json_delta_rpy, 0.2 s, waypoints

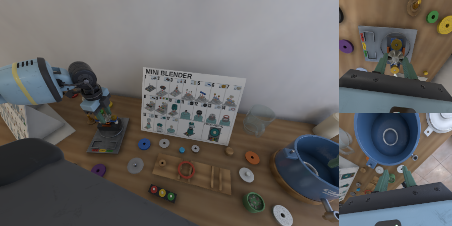R 463 -336 215, 1 1 -100, -50 -87 -1, 38. L 442 436 108, 0 0 -100, 99 17 0, 40. Base. Head 22 48. Camera 192 30 555, 62 25 -74, 37 -93 0

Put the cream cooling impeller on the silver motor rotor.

{"right": {"position": {"x": -0.1, "y": -0.1, "z": -0.4}}, "left": {"position": {"x": -1.0, "y": -0.3, "z": 0.0}, "grip": 0.46}, "base": {"forward": 0.0, "left": 0.1, "turn_left": 0.0}}
